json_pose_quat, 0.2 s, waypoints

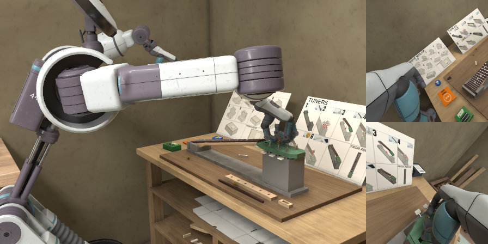R 754 -160 168, 0 -1 -100, 60 -80 0, 5, tips 24 40 133, 26 75 136, 9 56 81. L 562 517 351, 0 0 -100, -100 0 0, 42, tips 22 -16 147, 21 -101 148, 9 -55 93. Base. Camera -19 -1274 566, 33 92 -23, 94 -35 -4
{"right": {"position": [0.754, -0.160, 0.168], "rotation": [0.003, 0.948, 0.318, -0.002], "gripper": 0.005, "thumb": [0.024, 0.040, 0.133], "index": [0.026, 0.075, 0.136], "middle": [0.009, 0.056, 0.081]}, "left": {"position": [0.562, 0.517, 0.351], "rotation": [0.001, -0.708, 0.707, -0.003], "gripper": 0.042, "thumb": [0.022, -0.016, 0.147], "index": [0.021, -0.101, 0.148], "middle": [0.009, -0.055, 0.093]}, "base": [0.000, 0.000, 0.000]}

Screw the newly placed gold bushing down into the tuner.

{"right": {"position": [0.753, -0.160, 0.168], "rotation": [0.003, 0.937, 0.351, -0.002], "gripper": 0.004, "thumb": [0.024, 0.041, 0.133], "index": [0.026, 0.077, 0.135], "middle": [0.009, 0.055, 0.086]}, "left": {"thumb": [0.021, -0.016, 0.147], "middle": [0.009, -0.055, 0.092]}}
